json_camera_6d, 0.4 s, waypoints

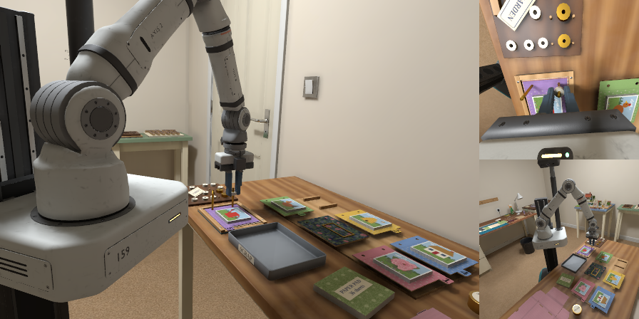R -20 97 953, -4 97 22, 88 -7 47, 19. Base. Camera 363, 4 -98 -22
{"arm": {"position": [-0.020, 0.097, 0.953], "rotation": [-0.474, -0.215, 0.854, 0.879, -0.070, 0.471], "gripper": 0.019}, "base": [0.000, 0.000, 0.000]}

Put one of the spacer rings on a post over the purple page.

{"arm": {"position": [-0.020, 0.107, 0.955], "rotation": [-0.474, -0.217, 0.853, 0.879, -0.072, 0.471], "gripper": 0.011}, "base": [0.000, 0.000, 0.000]}
